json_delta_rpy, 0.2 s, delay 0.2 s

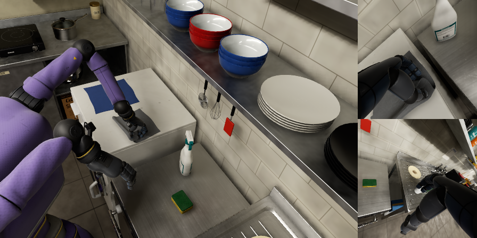R 505 53 494, 0 0 -100, 100 0 0, 83, tips 17 -11 104, 26 92 107, 7 92 107. L 371 522 155, -12 -23 -97, -64 -72 25, 37, tips 16 -14 106, 26 -67 107, 7 -67 107. Camera 754 -340 1167, -14 71 -69, 96 26 7

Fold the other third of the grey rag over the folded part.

{"left": {"position": {"x": -0.8, "y": 0.9, "z": 23.4}, "grip": 0.46}}
